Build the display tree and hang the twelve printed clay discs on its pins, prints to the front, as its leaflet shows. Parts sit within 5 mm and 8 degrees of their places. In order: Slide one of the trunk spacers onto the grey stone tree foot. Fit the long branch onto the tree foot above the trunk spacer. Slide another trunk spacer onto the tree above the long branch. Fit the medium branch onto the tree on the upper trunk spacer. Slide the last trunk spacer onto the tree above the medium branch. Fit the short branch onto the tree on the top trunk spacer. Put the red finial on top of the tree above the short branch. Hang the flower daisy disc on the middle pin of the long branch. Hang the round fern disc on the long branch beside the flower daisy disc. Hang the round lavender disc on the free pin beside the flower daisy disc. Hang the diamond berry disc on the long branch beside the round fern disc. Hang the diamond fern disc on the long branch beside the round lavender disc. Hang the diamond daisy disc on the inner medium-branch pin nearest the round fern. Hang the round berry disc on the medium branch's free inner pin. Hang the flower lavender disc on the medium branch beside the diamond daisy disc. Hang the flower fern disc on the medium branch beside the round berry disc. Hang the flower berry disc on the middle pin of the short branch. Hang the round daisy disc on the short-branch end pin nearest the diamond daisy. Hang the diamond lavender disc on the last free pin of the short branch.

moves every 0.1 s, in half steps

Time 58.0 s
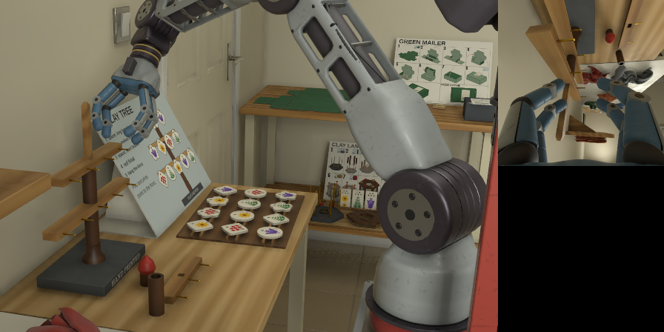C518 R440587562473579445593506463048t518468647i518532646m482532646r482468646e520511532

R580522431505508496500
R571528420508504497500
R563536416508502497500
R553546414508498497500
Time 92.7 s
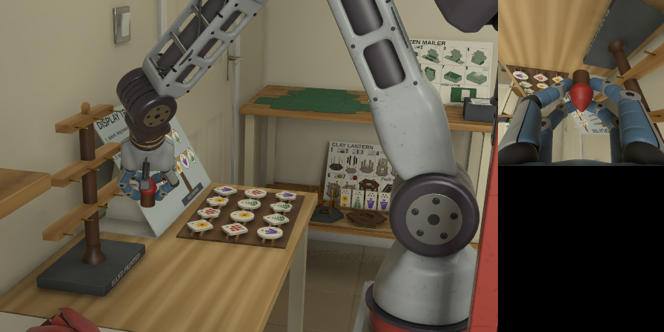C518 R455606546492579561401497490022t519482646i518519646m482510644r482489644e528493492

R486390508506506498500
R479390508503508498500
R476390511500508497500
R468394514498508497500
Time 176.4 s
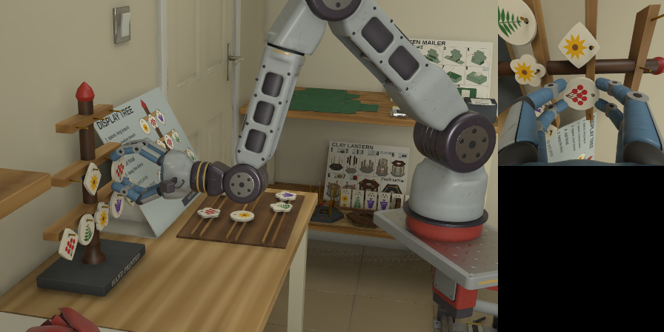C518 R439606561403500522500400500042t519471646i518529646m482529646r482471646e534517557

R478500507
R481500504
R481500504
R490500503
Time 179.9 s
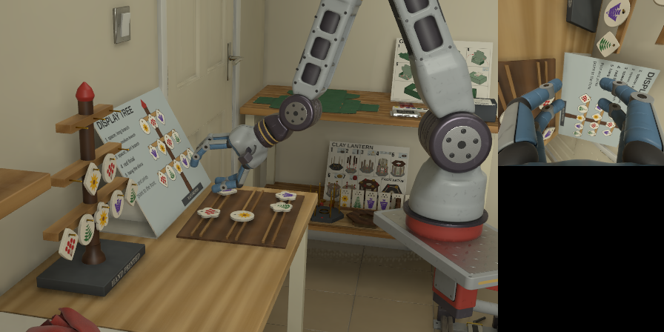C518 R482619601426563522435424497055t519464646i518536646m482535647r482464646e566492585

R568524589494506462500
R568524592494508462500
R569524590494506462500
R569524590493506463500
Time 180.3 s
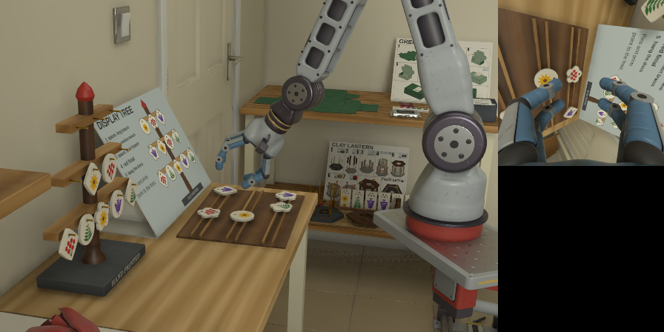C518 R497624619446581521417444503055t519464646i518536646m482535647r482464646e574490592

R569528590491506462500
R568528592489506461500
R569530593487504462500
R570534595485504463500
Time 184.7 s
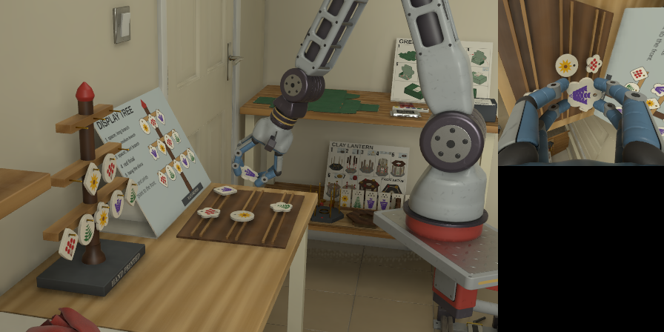C518 R502626622454587520412452506035t519475646i518526646m482526646r482475646e575490593

R435466406507492532500
R435468409507492532500
R437470408505492534500
R438472406504494532500
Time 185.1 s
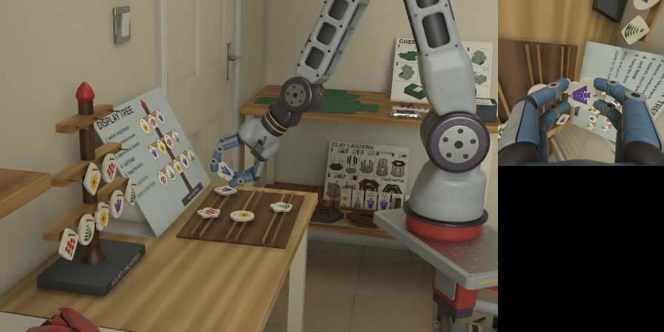C518 R489619603435573522425434499035t519475646i518526646m482526646r482475646e573490585

R439474408503494530500
R441476407503494530500
R443476406503494530500
R444476404503496530500
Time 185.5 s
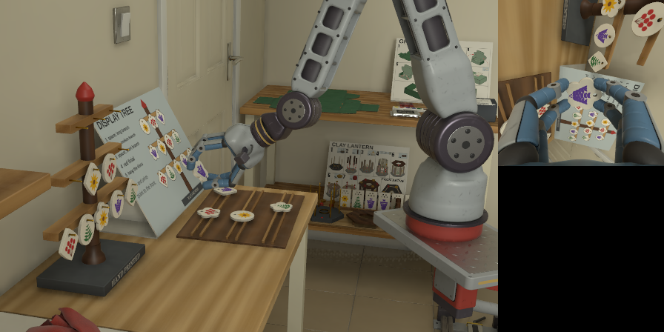C518 R476614585421558521440420495035t519475646i518526646m482526646r482475646e567492577

R444476404501496532500
R446478403501496532500
R446480403499498533500
R446482403501500534500
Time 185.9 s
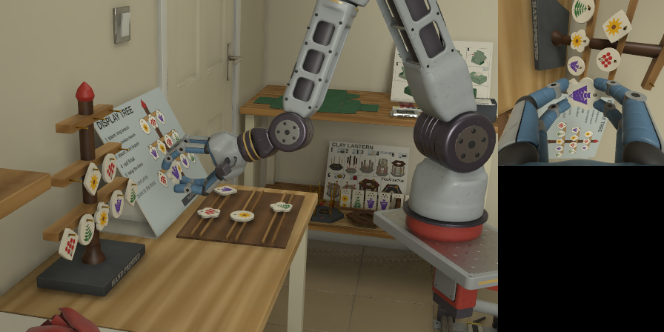C518 R465609565410539520459409493035t519475646i518526646m482526646r482475646e558498565

R446484403499500536500
R443484403498502534500
R440486405496504535500
R438488409495504534500
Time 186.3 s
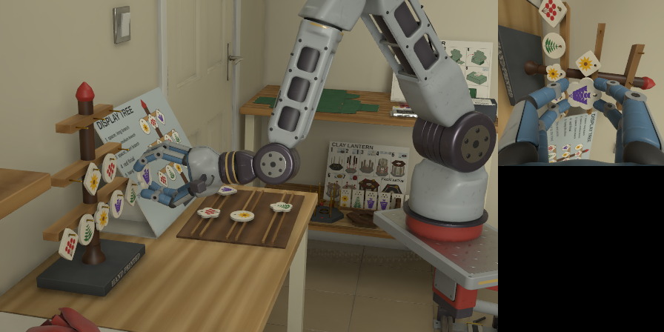C518 R453605546404517522482402495035t519475646i518526646m482526646r482475646e548508551

R435492419494502529500
R441496437495502524500
R449502461495502516500
R466502481
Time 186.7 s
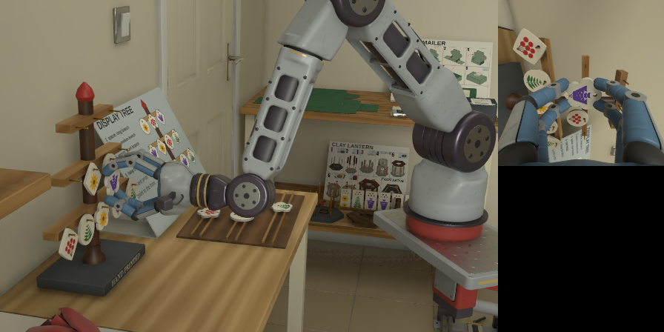C518 R441604532403501523498400499035t519475646i518526646m482526646r482475646e540519541

R484500495498500504500
hold
hold
R500500500
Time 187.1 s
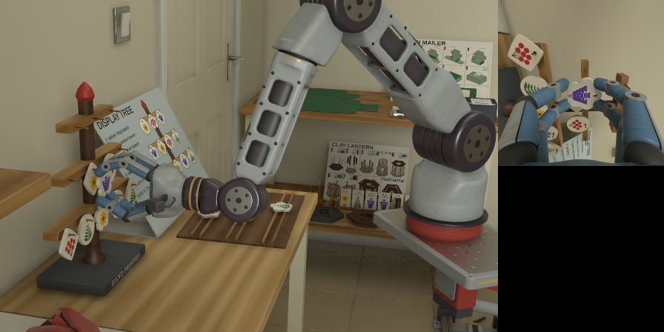C518 R439604532403500523500400500035t519475646i518526646m482526646r482475646e538521541

hold
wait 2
R493506490
R483512480
R473516473
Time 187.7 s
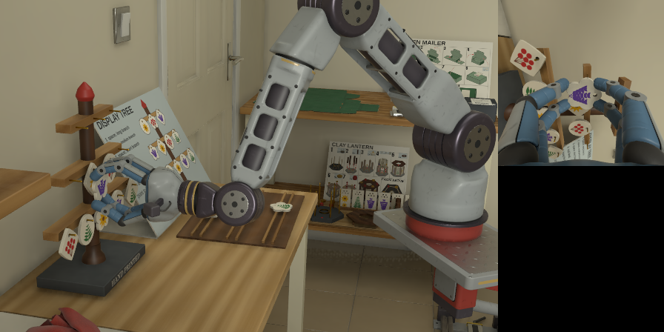C518 R436605529403500524500400500035t519475646i518526646m482526646r482475646e537522539

R471514474499500498500
R473510483
R475504496
R476500505
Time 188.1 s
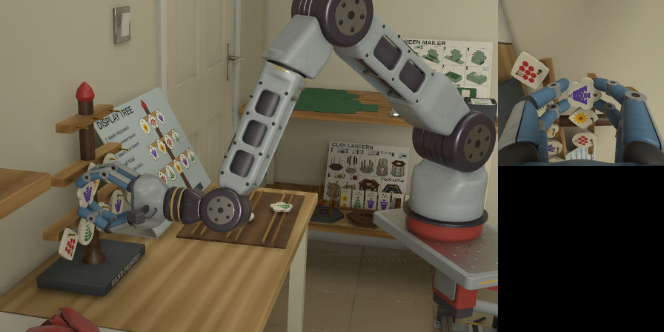C518 R431607527403501524499400500035t519475646i518526646m482526646r482475646e535526538

R478500507
R479500505
R481500504
R488500504
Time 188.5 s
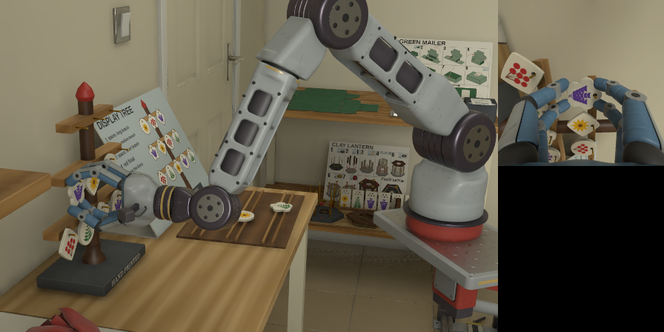C518 R427607528403501524499400500035t519475646i518526646m482526646r482475646e533527539

R496502501
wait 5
Rt499504499i501493499m501494499r501506499
Rt500499500i500499500m500499500r500501500
Ri500501500m500501500r500499500
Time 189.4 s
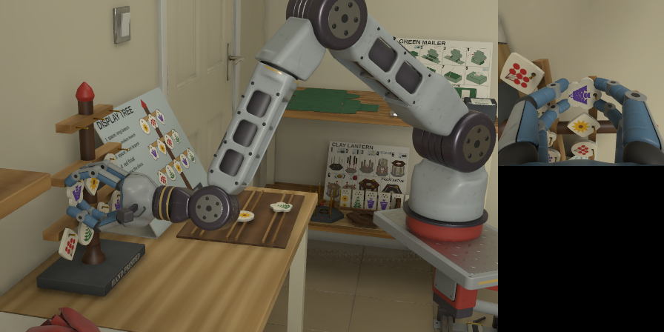C518 R426607528403501523499400500036t519474646i518527646m482527647r482474646e533528539

hold
Rt500499500i500501500m500501500r500499500
Ri500501500m500501500
Rt500495500i500505500m500505500r500495500
Rt500494500r500495500
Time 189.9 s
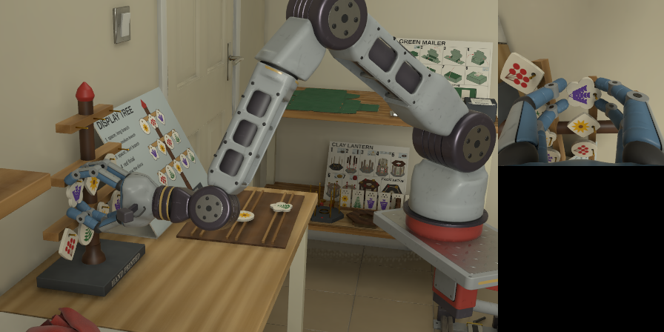C518 R426607528403501523499400500044t519470647i518530646m482531647r482470647e533528539

Rm500503500
Ri500501500
R510500497t499497500i500503500m500502500r500497500
R528500494m500503500r500497500
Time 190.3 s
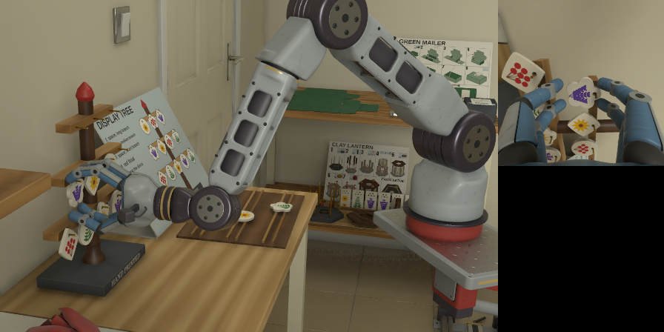C518 R428607527403501523499400500052t519466646i518534646m482533647r482467646e533527539

R552502499502498496500r500497500
R567506517506496488500t500499500
R578510542506494478500
R579514566505492469500
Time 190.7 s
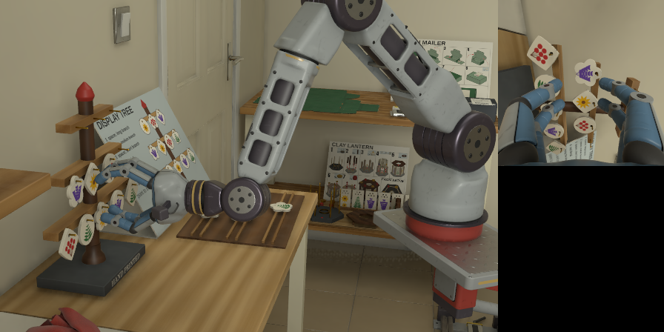C518 R442609532403510520489401497054t518465646i518535646m482535647r482465646e539520541

R577516580504492465500
R573516588503492463500
R569518590500494463500
R568518592497496462500
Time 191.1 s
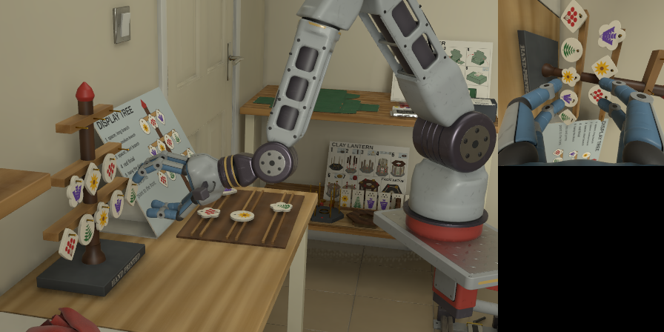C518 R457613550407534515465407495054t518464646i518535646m482535647r482464646e548506554

R565520591495498464500
R566520593497500465500
R565522594495500466500
R563520592495502466500
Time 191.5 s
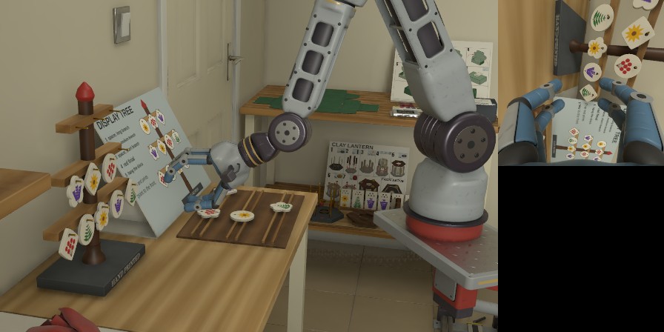C518 R470618569418555513444417497054t518464646i518535646m482535647r482464646e558497568

R563520592495504466500
R565520591495506466500
R565522594493506468500
R566522593493508468500
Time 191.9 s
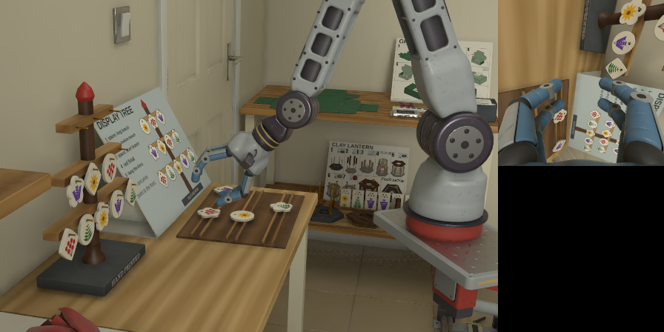C518 R484622587433573513427432503054t518464646i518535646m482535647r482464646e567492579

R566522593492508466500
R565522591492510466500
R565524591492510466500
R567524590492510466500
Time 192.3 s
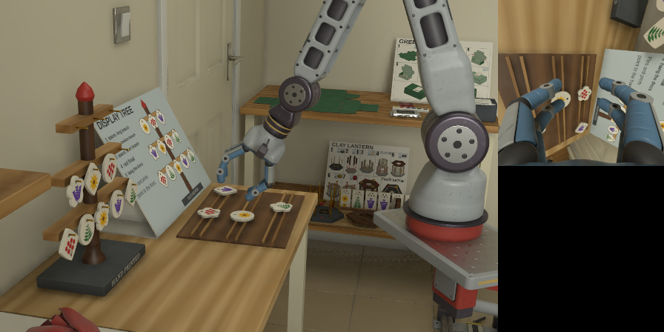C518 R498627605452587512413451511054t518464646i518535646m482535647r482464646e573490588

R566528593493510463500
R566530593490510463500
R566534593490508463500
R564534590490508463500
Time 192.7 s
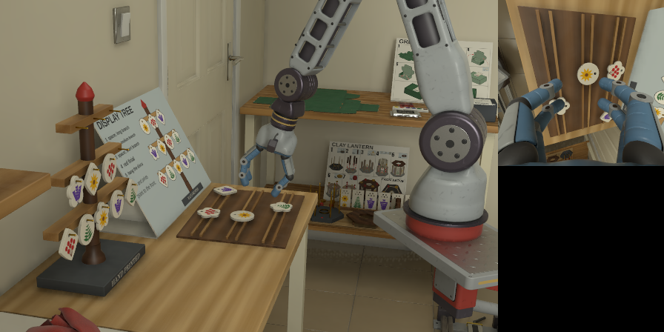C518 R512633623476597507405475519054t518464646i518535646m482535647r482464646e573491596

R559540583491508464500
R554546577491512467500
R542550561493512473500
R527546540494508482500
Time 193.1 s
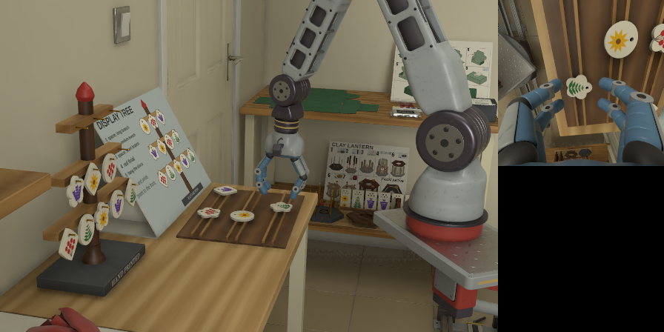C518 R523642636497600501404497527054t518464646i518535646m482535647r482464646e566496609

R513534518496504491500
R503516508499502496500
hold
hold
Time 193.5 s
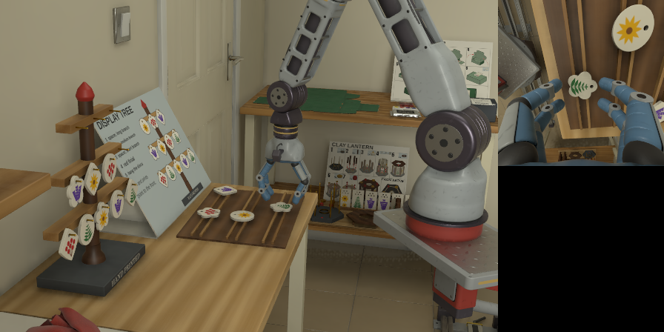C518 R524645638500600500404500528054t518464646i518535646m482535647r482464646e562499612

hold
hold
R499514498t500501500i500499500m500498500r500501500
R499528498500502500500t500505499i500493499m500493499r500507499
R500536500t500501500i500499500m500499500r500501500
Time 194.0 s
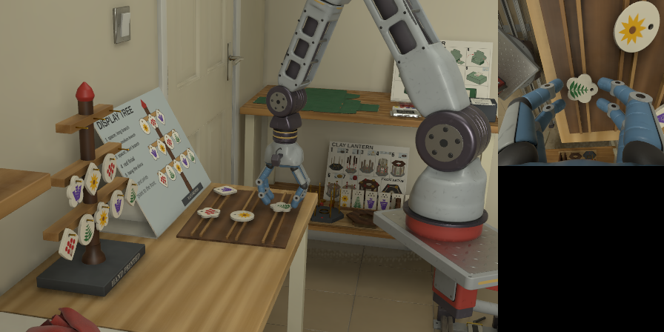C518 R524649638500600500404500529048t518467646i518532646m482532646r482468646e560501613

R500532500t500503500i500497500m500497500r500503500
R500520500t500505501i500496501m500496501r500505501
Rt500509500i500494500r500509500
Rt500505500m500495500r500505500
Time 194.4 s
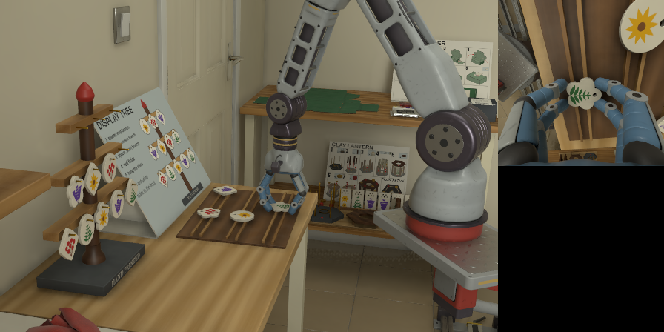C518 R524652638500600500404500529039t518473647i518528646m482529647r482473647e557503616

Rt500505500i500495500m500494500r500505500
Rt500502499i500496499m500495499r500503499
Rt500506498i500491498m500491497r500509497
Rt500509497i500487496m500486496r500514496
Ri500487496
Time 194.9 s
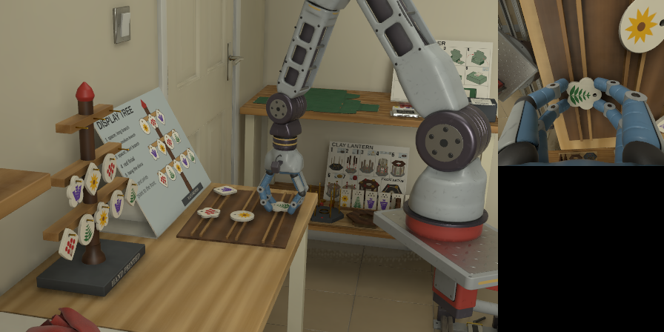C518 R524652638500600500404500529036t518474646i518526646m482526646r482474646e557503616

Rt500509498
R500490500i500488497
R499472498501500502500
R488452491504498509500
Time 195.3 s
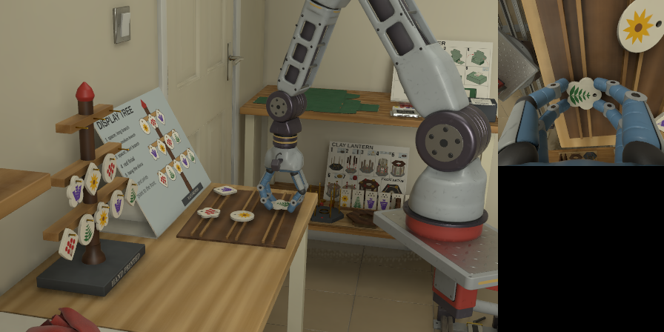C518 R524650638500600501404500529035t519475646i518526646m482526646r482475646e559502614

R470440480511496519500
R455438469516496528500
R448444464515496534500
R445450463515496537500
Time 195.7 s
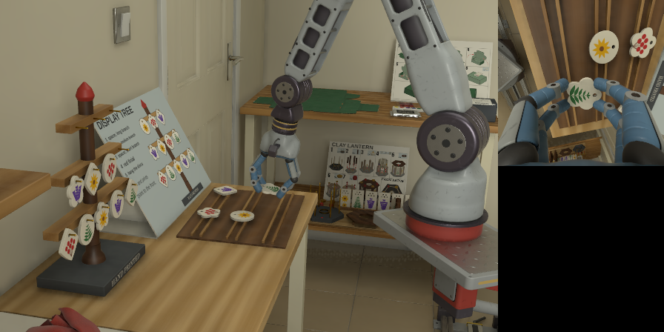C518 R516638632483598509405481525035t519475646i518526646m482526646r482475646e568494604

R440456462516496538500
R437460459514496539500
R436462458513496538500
R434460454511496539500
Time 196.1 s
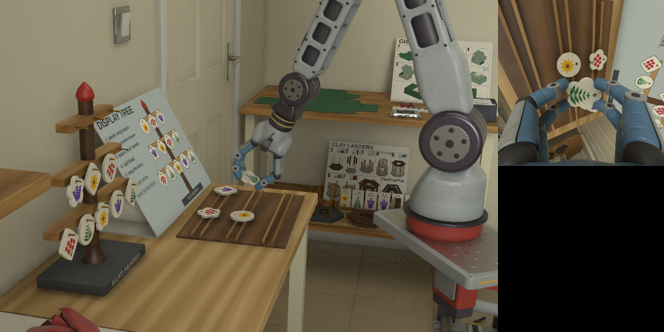C518 R503629625457589518413454520035t519475646i518526646m482526646r482475646e572491596

R432464451511496539500
R433466450510496540500
R433468450510496540500
R436466450508496541500
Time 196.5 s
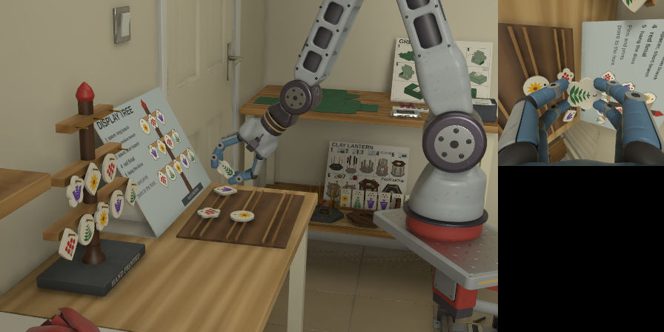C518 R488622616435572523429431513035t519475646i518526646m482526646r482475646e570491591

R438468446507496540500
R441468444507494540500
R444470442507494540500
R448468444507496542500
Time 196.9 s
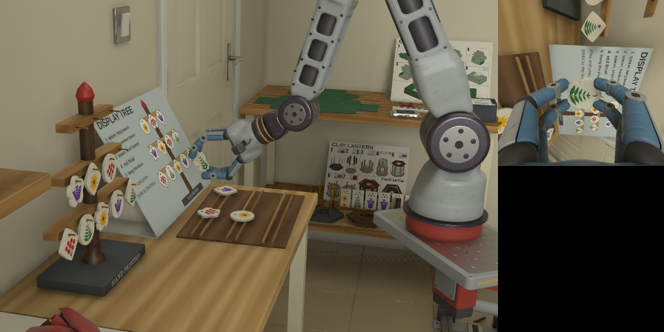C518 R476615605417551524449414507035t519475646i518526646m482526646r482475646e562495586

R450468445507496542500
R448472446505496541500
R449474448507498540500
R447476452507498540500
